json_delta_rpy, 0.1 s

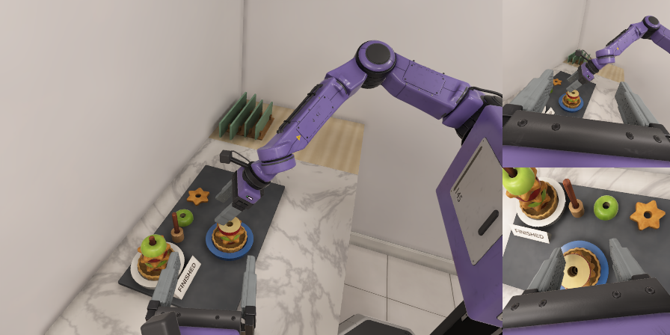R 633 -10 114, 57 20 -80, 33 -94 0, 68. L 538 284 332, 21 -98 -7, -98 -21 6, 94. Camera 438 504 709, 18 -75 -64, -96 -27 5

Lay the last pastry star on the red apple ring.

{"right": {"position": {"x": 12.8, "y": -11.8, "z": -2.5}, "rotation": {"roll": 0.0, "pitch": -0.2, "yaw": -3.8}}}
